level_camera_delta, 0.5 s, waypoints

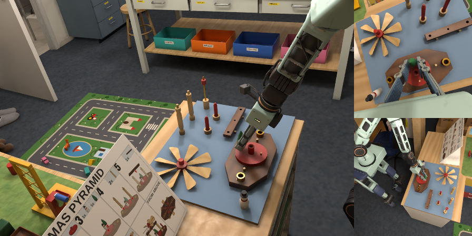R 109 701 768, -36 90 22, 52 1 85, 25. Camera 788, -9 60 80, 99 14 0

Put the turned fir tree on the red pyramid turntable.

R500516500500500500475
